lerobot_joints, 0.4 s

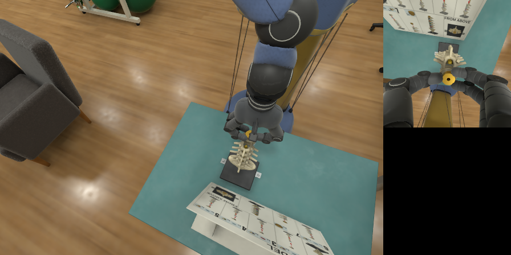R joints 123 -1 -126 108 -46 21 -87, 639 147 304, 0 0 -100, 24 -97 0, 15, tips 0 -20 157, 15 17 159, -15 19 159. Torso joints 753. Base. Camera 927 216 871, -34 -36 -87, -57 81 -11
{"j1.pos": 122.6, "j2.pos": -1.1, "j3.pos": -126.4, "j4.pos": 108.1, "j5.pos": -46.1, "j6.pos": 20.7, "j7.pos": -87.3, "grip.pos": 10, "thumb_x.pos": 0.0, "thumb_y.pos": -19.8, "thumb_z.pos": 157.3, "index_x.pos": 15.2, "index_y.pos": 17.2, "index_z.pos": 159.2, "middle_x.pos": -15.2, "middle_y.pos": 18.8, "middle_z.pos": 159.3, "t1.pos": 752.7, "forward.pos": 0.0, "left.pos": 0.0, "turn_left.pos": 0.0}

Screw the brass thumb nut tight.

{"j1.pos": 118.6, "j2.pos": 1.4, "j3.pos": -121.3, "j4.pos": 107.6, "j5.pos": -53.4, "j6.pos": 18.8, "j7.pos": -42.8, "grip.pos": 0, "thumb_x.pos": 0.0, "thumb_y.pos": -13.7, "thumb_z.pos": 154.4, "index_x.pos": 15.2, "index_y.pos": 11.7, "index_z.pos": 157.2, "middle_x.pos": -15.2, "middle_y.pos": 13.1, "middle_z.pos": 156.7, "t1.pos": 751.6, "forward.pos": 0.0, "left.pos": 0.0, "turn_left.pos": 0.0}
